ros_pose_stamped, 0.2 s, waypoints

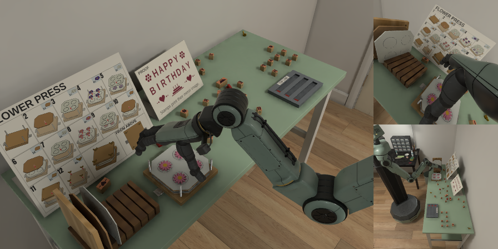R 224 596 107, -13 12 -99, 42 90 5, 115, tips 19 -38 132, 27 149 132, 6 150 133, -16 150 129. Base. Camera -359 512 823, 72 4 -69, 5 -100 -1
pose: {position: {x: 0.2243, y: 0.5959, z: 0.1072}, orientation: {x: -0.215, y: -0.973, z: -0.043, w: 0.075}}
gripper: {position: 0.1152}
thumb: {thumb_x: 0.0192, thumb_y: -0.0377, thumb_z: 0.1315}
index: {index_x: 0.0270, index_y: 0.1486, index_z: 0.1321}
middle: {middle_x: 0.0055, middle_y: 0.1497, middle_z: 0.1328}
ring: {ring_x: -0.0160, ring_y: 0.1499, ring_z: 0.1291}
base: {forward: 0.0000, left: 0.0000, turn_left: 0.000}

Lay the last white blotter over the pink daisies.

pose: {position: {x: 0.2101, y: 0.6142, z: 0.1078}, orientation: {x: -0.222, y: -0.961, z: -0.072, w: 0.150}}
thumb: {thumb_x: 0.0192, thumb_y: -0.0367, thumb_z: 0.1315}
index: {index_x: 0.0270, index_y: 0.1486, index_z: 0.1326}
middle: {middle_x: 0.0055, middle_y: 0.1493, middle_z: 0.1331}
ring: {ring_x: -0.0160, ring_y: 0.1495, ring_z: 0.1295}
